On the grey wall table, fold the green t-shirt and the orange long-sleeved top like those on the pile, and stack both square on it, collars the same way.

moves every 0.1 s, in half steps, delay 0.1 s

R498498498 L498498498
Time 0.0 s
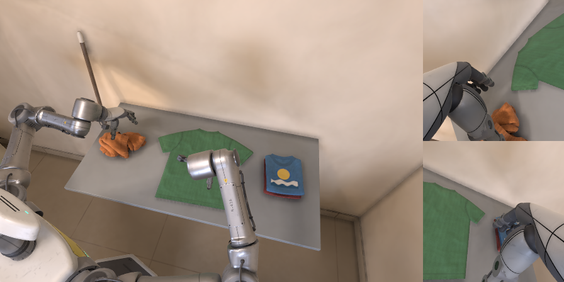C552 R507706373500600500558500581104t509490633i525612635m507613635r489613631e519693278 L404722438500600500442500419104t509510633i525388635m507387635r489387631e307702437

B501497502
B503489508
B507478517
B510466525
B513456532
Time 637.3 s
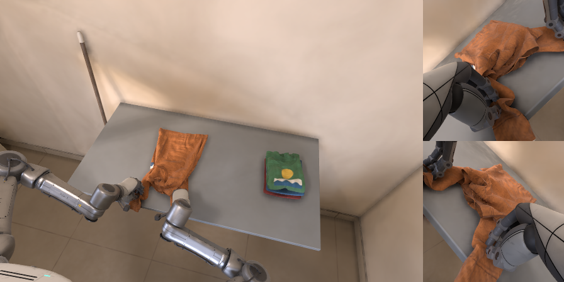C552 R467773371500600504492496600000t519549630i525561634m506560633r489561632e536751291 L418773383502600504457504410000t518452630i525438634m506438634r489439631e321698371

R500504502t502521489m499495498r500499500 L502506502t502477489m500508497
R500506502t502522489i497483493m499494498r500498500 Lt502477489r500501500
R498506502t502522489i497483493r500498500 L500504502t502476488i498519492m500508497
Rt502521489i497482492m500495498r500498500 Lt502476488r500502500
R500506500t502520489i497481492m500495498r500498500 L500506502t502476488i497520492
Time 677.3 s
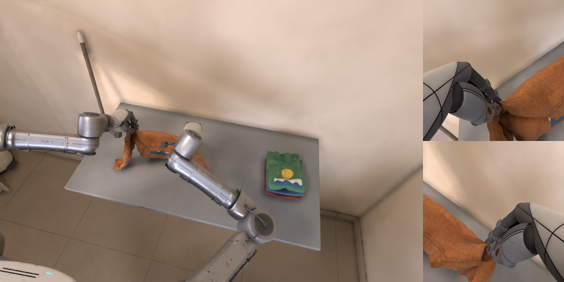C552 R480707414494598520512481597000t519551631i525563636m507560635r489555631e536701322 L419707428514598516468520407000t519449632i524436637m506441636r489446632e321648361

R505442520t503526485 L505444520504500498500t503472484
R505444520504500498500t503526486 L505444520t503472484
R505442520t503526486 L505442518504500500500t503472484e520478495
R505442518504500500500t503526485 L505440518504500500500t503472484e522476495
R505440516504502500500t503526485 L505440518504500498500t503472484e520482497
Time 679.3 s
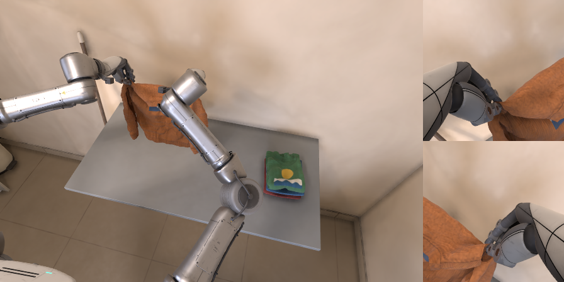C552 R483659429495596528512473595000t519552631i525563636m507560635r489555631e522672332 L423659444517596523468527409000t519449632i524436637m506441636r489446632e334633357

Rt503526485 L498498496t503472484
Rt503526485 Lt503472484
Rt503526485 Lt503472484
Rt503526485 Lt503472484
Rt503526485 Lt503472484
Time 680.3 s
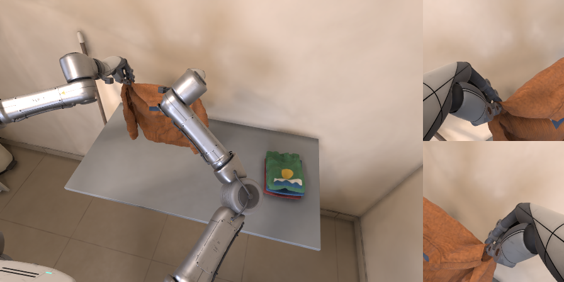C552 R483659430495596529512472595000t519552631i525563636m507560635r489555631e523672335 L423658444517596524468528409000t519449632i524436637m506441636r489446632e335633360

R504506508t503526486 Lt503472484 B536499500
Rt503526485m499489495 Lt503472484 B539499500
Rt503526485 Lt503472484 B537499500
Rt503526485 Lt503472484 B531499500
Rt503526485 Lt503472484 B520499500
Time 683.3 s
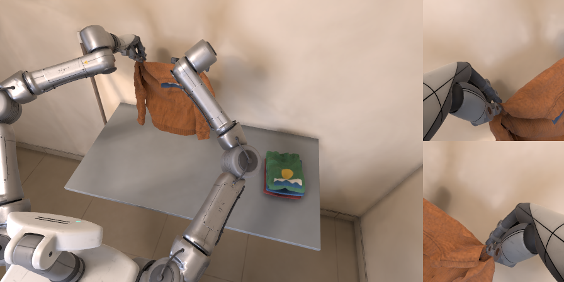C552 R489661453496596528512472595000t519552631i523563636m506559635r489554631e531677354 L429661467516596523468528409000t519449632i525436637m506441636r489446632e337634380

R503474514t503526485 L503474514t503472484
R516394575t503526485 L518394577t503472484
R517386579t503526485 L519386581t503472484
R503472514t503526485 L503474514t503472484e530494502
R485570441t503526485 L486570439t503472484
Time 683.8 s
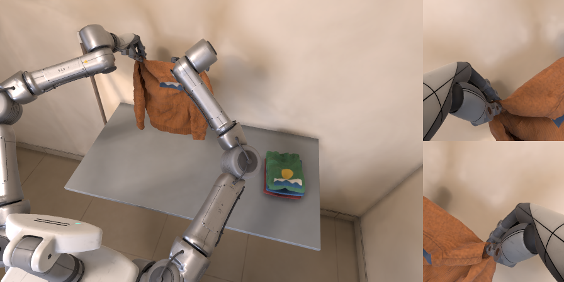C552 R491650461495596527512474596000t519552631i523563636m506559635r489554631e521665358 L431650475517596522468527409000t519449632i525436637m506441636r489446632e348632381

R480624403t503526485e592608461 L476622402t503472484
R487580443t503526485 L487578443t503472484
R508486529t503526485 L506484528t503472484
R516438569t503526485 L516438571t503472484
R509458545t503526485 L511460545t503472484
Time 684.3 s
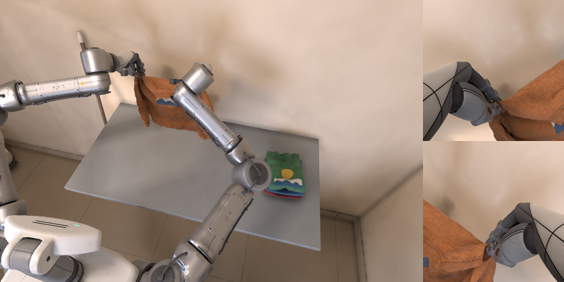C552 R490662454495596529512472595000t519552631i523563636m506559635r489554631e527673357 L430662468517596524468528409000t519449632i525436637m506441636r489446632e342634381

Rt503526485 L502488508t503472484
Rt503526485 Lt503472484
Rt503526485 Lt503472484
Rt503526485 Lt503472484
Rt503526485 Lt503472484
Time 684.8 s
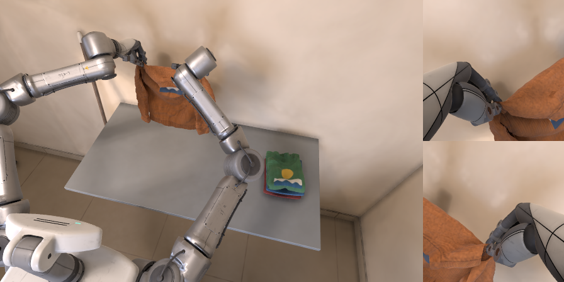C552 R490659457495596528512472595000t519552631i523563636m506559635r489554631e526671357 L430659471517596523468528409000t519449632i525436637m506441636r489446632e344633381

R500502502t503526485 Lt503472484
Rt503526485 Lt503472484
R498498498t503526485 L500496496t503472484
Rt503526485 L500496498t503472484
R500498498t503526485 Lt503472484
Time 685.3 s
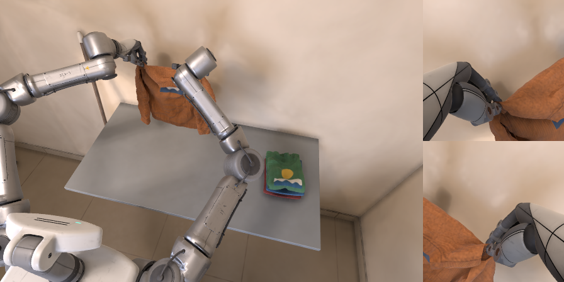C552 R490660458495596528512473595000t519552631i523563636m506559635r489554631e525672357 L430659472517596523468527409000t519449632i525436637m506441636r489446632e344634382

Rt503526485 L498500498t503472484
Rt503526485 Lt503472484
Rt503526485 Lt503472484
Rt503526485 Lt503472484
Rt503526485 Lt503472484
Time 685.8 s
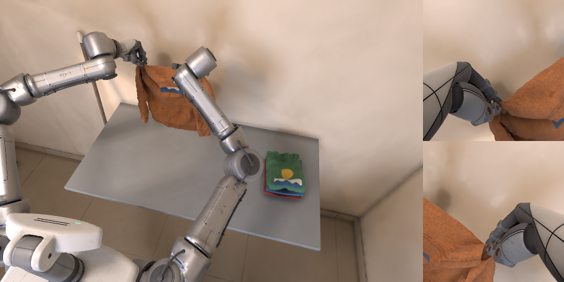C552 R490660458495596528512473595000t519552631i523563636m506559635r489554631e525672357 L430660472517596523468527409000t519449632i525436637m506441636r489446632e344634382

Rt503526485 Lt503472484
Rt503526485 Lt503472484
Rt503526485 Lt503472484
Rt503526485 Lt503472484
Rt503526485 Lt503472484
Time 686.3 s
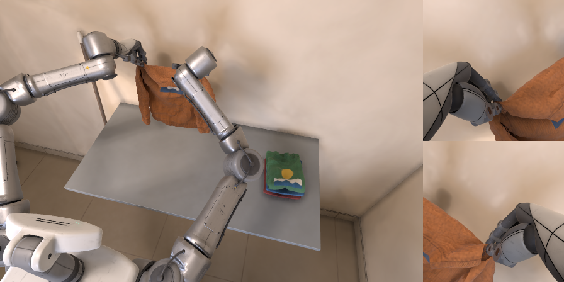C552 R491660458495596528512473595000t519552631i523563636m506559635r489554631e525672357 L430660472517596523468527409000t519449632i525436637m506441636r489446632e344634382

Rt503526485 Lt503472484
Rt503526485 Lt503472484
Rt503526485 Lt503472484
Rt503526485 Lt503472484
Rt503526485 Lt503472484
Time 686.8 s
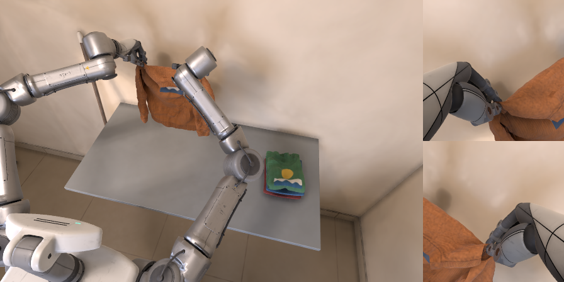C552 R491660458495596528512473595000t519552631i523563636m506559635r489554631e525672357 L430660472517596523468527409000t519449632i525436637m506441636r489446632e344634382

Rt503526485 Lt503472484
Rt503526485 Lt503472484
Rt503526485 Lt503472484
Rt503526485 Lt503472484
Rt503526485 Lt503472484
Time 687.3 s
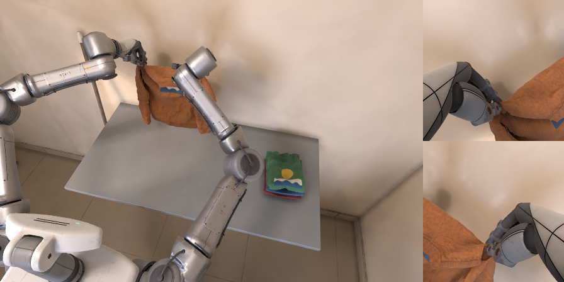C552 R491660458495596528512473595000t519552631i523563636m506559635r489554631e525672357 L430660472517596523468527409000t519449632i525436637m506441636r489446632e344634382

Rt503526485 Lt503472484
Rt503526485 Lt503472484
Rt503526485 Lt503472484
Rt503526485 Lt503472484
Rt503526485 Lt503472484
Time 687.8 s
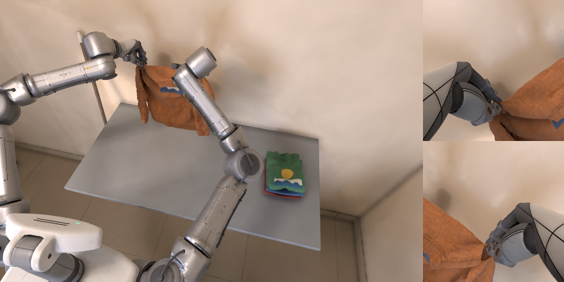C552 R491660458495596528512473595000t519552631i523563636m506559635r489554631e525672357 L430660472517596523468527409000t519449632i525436637m506441636r489446632e344634382

Rt503526485 Lt503472484
Rt503526485 Lt503472484
R500500502500498498500t503526485 L500500500502502502500t503472484
R501510514500490494500t503526485 L503510512504510504500t503472484
R504520526501484490500t503526485 L506522526506516508500t503472484
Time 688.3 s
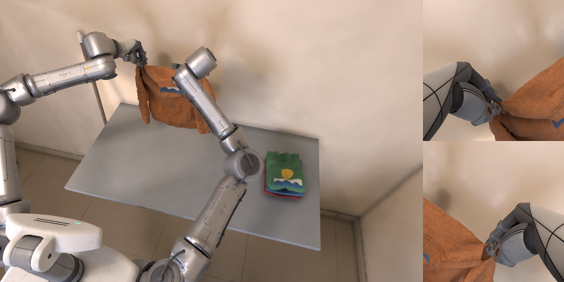C552 R491660458496596528511473595000t519552631i523563636m506559635r489554631e525672357 L430660472516596524468528410000t519449632i525436637m506441636r489446632e344634382

R506526532503480488500t503526485 L506528532505518510500t503472484
R504526532503480488500t503526485 L506526532506520508500t503472484e527524520
R504526528503480490500t503526485 L506524528508520508500t503472484
R504522526503482490500t503526485 L504522526507520510500t503472484
R506522528503482488500t503526485 L504522526507520510500t503472484
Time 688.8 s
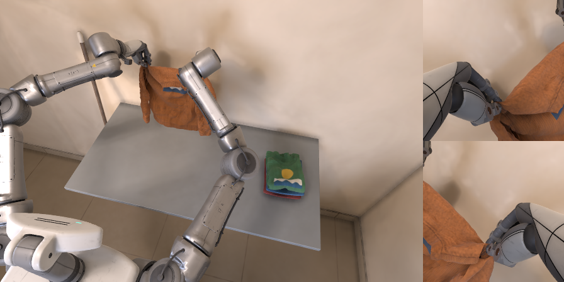C552 R492667467500596528493472596000t519552631i523563636m506559635r489554631e523674359 L432667481513596525451528418000t519449632i525436637m506441636r489446632e348639386

R504524530501480488500t503526485 L506526528508518508500t503472484
R504526530501480488500t503526485 L506526530508518508500t503472484
R504520526503484490500t503526485 L504522526506516508500t503472484
R501510512502490494500t503526485 L501510512504510504500t503472484
Rt503526485 L500502500t503472484
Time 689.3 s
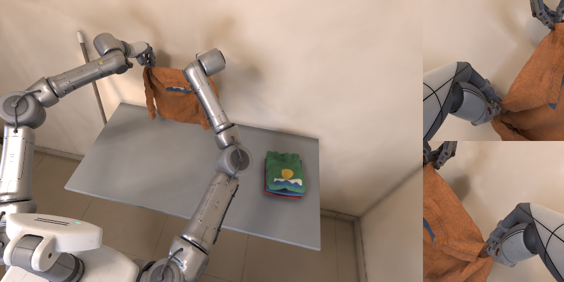C552 R494674476505595530473473592000t519552631i523563636m506559635r489554631e517675362 L434674490509595529435527429000t519449632i525436637m506441636r489446632e355647391

Rt503526485 Lt503472484
R500496494t503526485 Lt503472484
Rt503526485 Lt503472484
Rt503526485 Lt503472484
Rt503526485 L500498496t503472484
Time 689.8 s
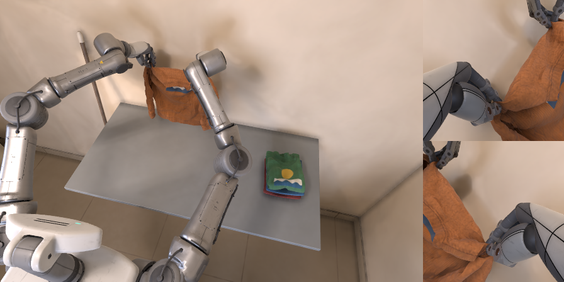C552 R494674476505595530472472592000t519552631i523563636m506559635r489554631e518675362 L434674490509595530434528430000t519449632i525436637m506441636r489446632e355647391

R498496494t503526485 L498496492t503472484
Rt503526485 Lt503472484
Rt503526485 L498496494t503472484
Rt503526485 Lt503472484
Rt503526485 Lt503472484
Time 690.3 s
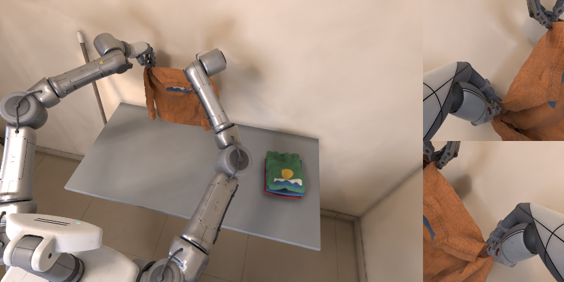C552 R494673476505595530472472592000t519552631i523563636m506559635r489554631e518675362 L434673490509595530434528430000t519449632i525436637m506441636r489446632e354647391

Rt503526485 Lt503472484
Rt503526485 Lt503472484
Rt503526485 Lt503472484
Rt503526485 Lt503472484
Rt503526485 Lt503472484
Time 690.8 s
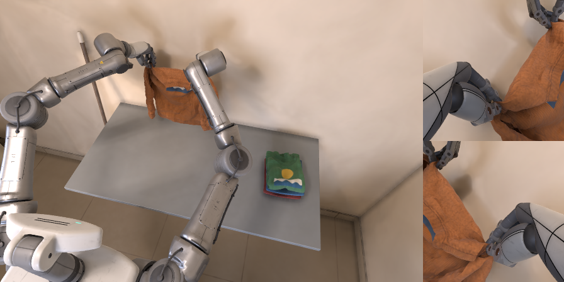C552 R494674476505595530472472592000t519552631i523563636m506559635r489554631e518675362 L434674490509595529434528430000t519449632i525436637m506441636r489446632e355647391

Rt503526485 Lt503472484
Rt503526485 Lt503472484
Rt503526485 Lt503472484
Rt503526485 Lt503472484
Rt503526485 Lt503472484
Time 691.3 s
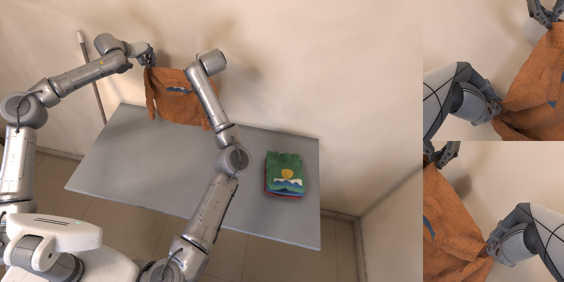C552 R494674476505595530472472592000t519552631i523563636m506559635r489554631e518675362 L434674490509595529434528430000t519449632i525436637m506441636r489446632e355647391

Rt503526485 Lt503472484
Rt503526485 Lt503472484
Rt503526485 Lt503472484
Rt503526485 Lt503472484
Rt503526485 Lt503472484
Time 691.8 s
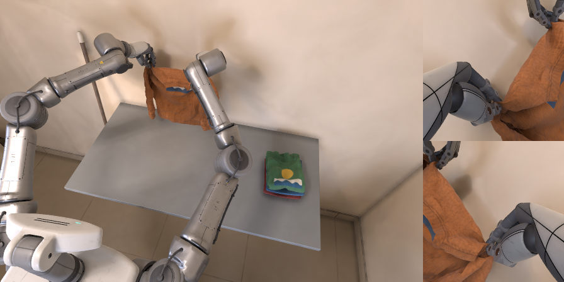C552 R494674476505595530472472592000t519552631i523563636m506559635r489554631e518675362 L434674490509595529434528430000t519449632i525436637m506441636r489446632e355647391

Rt503526485 Lt503472484
Rt503526485 Lt503472484
Rt503526485 Lt503472484
Rt503526485 Lt503472484
Rt503526485 Lt503472484
